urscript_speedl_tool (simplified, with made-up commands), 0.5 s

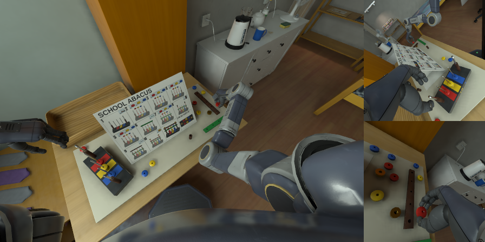R 221 618 518, 0 100 0, -18 0 98, 22, tips 15 28 124, 24 65 125, 7 65 125, -10 41 57, -22 41 52. L -426 418 163, 0 100 0, -91 0 -41, 46, tips 15 -16 124, 24 -77 125, 7 -77 125, -10 -41 65, -21 -40 59. Base. Head -11 57. Camera 689, 0 84 54, 100 0 0

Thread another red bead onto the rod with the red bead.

right: speedl(in_tool([0.188, -0.131, -0.057, 0.00, -0.01, 0.00]), a=5)
right: rq_move(235)
right: set_thumb([0.000, 0.000, 0.000])
right: set_index([0.000, 0.000, 0.000])
right: set_middle([0.000, 0.000, 0.000])
right: set_ring([0.000, 0.000, 0.000])
right: set_little([0.000, 0.000, 0.000])
left: speedl(in_tool([-0.078, 0.106, -0.102, 0.00, 0.00, -0.67]), a=5)
left: rq_move(132)
left: set_thumb([0.000, 0.000, 0.000])
left: set_index([0.000, 0.000, 0.000])
left: set_middle([0.000, 0.000, 0.000])
left: set_ring([0.000, 0.000, 0.000])
left: set_little([0.000, 0.002, 0.003])
set_base([0.000, 0.000, 0.000])
set_head([0.00, 0.00])
